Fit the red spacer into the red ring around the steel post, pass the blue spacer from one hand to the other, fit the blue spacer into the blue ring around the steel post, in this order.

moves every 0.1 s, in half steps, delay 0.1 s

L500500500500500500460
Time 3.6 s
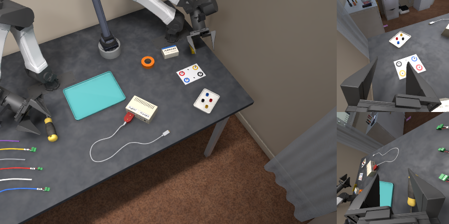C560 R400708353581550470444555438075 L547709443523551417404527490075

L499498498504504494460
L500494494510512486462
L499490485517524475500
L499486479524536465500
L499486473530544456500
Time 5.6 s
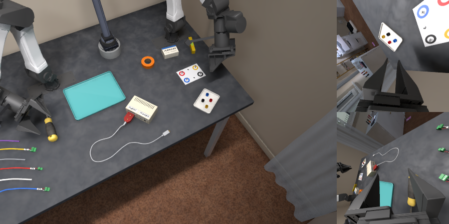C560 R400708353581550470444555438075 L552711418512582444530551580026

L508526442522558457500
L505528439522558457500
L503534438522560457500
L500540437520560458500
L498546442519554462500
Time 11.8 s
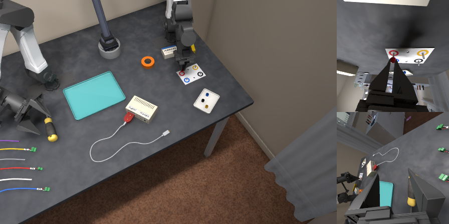C560 R400708353581550470444555438075 L524731434508588453598503521012

L503504503503498501500
L503506503504498501500
hold
hold
L500508506
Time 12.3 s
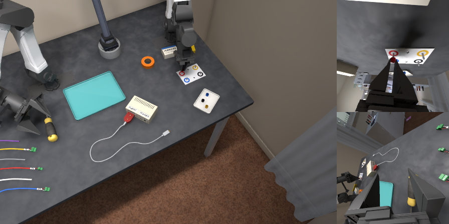C560 R400708353581550470444555438075 L524731434507588454598503521012

L497512505503500501500
L497514505
L497516505501500502500
L501514504
L499516504
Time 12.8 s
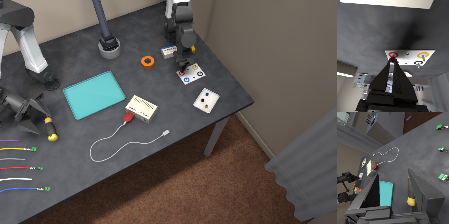C560 R400708353581550470444555438075 L524733434507588453598504521012

L499516504
L499514504500500500500
L499512504
hold
hold
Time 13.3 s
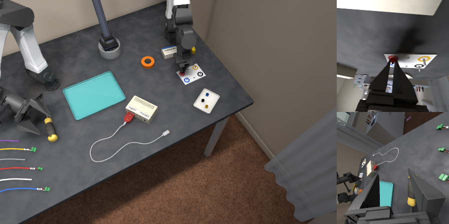C560 R400708353581550470444555438075 L524735434507588453598504521012

hold
L500506506503500501514
hold
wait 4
L498478501500500500500
L502448493
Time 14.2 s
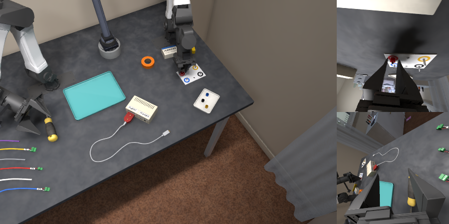C560 R400708353581550470444555438075 L524735434507588453598504522026

L511418477497496499500
L522404459496492499500
L543412437493488498500
L562434420493482498500
L577460409494480496500
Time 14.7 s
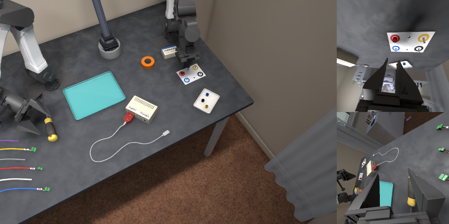C560 R400708353581550470444555438075 L527720428509587451597504525026

L586482409495480497500
L592508409495482497500
L591534417494482496500
L569556441495486497500
L544566467
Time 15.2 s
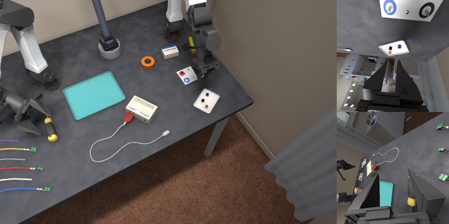C560 R400708353581550470444555438075 L544717409518584449592503538026

L525556481500496500500
L512542492
hold
hold
hold
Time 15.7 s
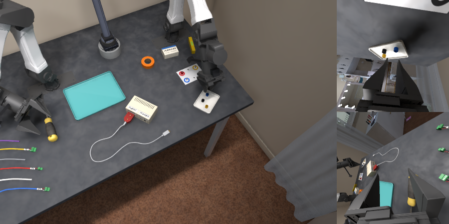C560 R400708353581550470444555438075 L550727405520584449591503541026

L504516505
L506524506
L506532506
L505532503
L503530501
